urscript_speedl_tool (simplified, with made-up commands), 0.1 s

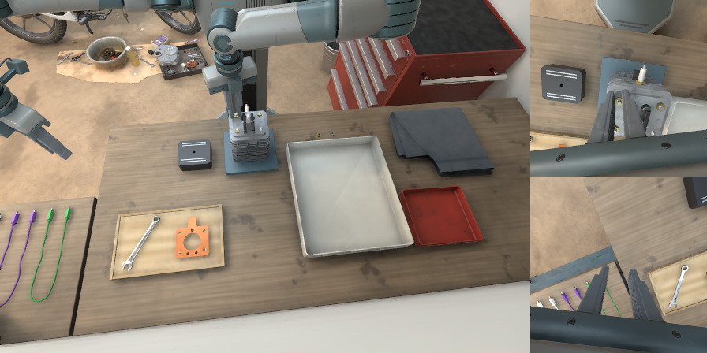R -514 586 355, 0 100 0, 91 0 -41, 33. L -78 630 523, 0 100 0, 92 0 39, 12. Base. Camera 813, 2 90 44, 100 -2 0

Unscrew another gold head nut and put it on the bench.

right: speedl(in_tool([0.000, 0.000, 0.000, 0.00, 0.00, 0.00]), a=5)
right: rq_move(189)
left: speedl(in_tool([-0.001, -0.016, 0.000, 0.02, 0.02, -2.09]), a=5)
left: rq_move(255)
set_base([0.000, 0.000, 0.00])
